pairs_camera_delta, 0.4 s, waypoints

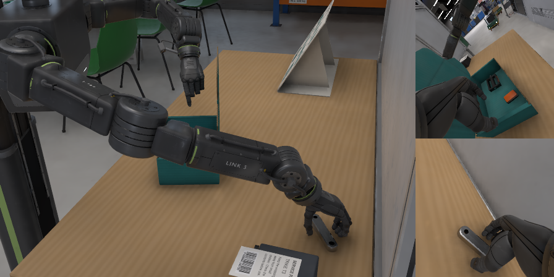R 250 195 976, 3 88 48, 98 -12 15, 46, tips 13 10 105, 17 68 106, 3 69 105, -11 69 102, -23 71 91. L -55 -114 1302, 4 88 48, -11 -47 87, 25, tips 13 -14 105, 12 -65 105, 5 -36 62, -8 -34 55, -18 -33 50. Base. Camera 664, -4 -88 -48

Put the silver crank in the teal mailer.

R: position x=+0 y=+0 z=+0 rotation rx=+0.1 ry=-0.1 rz=-0.7 grip=-10 thumb thumb_x=+0 thumb_y=+5 thumb_z=+0 index index_x=+0 index_y=-5 index_z=+0 middle middle_x=+0 middle_y=-5 middle_z=+0 ring ring_x=+0 ring_y=-5 ring_z=+0 little little_x=+0 little_y=-7 little_z=+0 | L: position x=-1 y=+0 z=+0 rotation rx=+0.2 ry=+0.0 rz=+0.3 grip=-1 thumb thumb_x=+0 thumb_y=+0 thumb_z=+0 index index_x=+0 index_y=+0 index_z=+0 middle middle_x=+0 middle_y=+0 middle_z=+0 ring ring_x=+0 ring_y=+0 ring_z=+0 little little_x=+0 little_y=+0 little_z=+0 | base forward=+0 left=+0 turn_left=+0.0
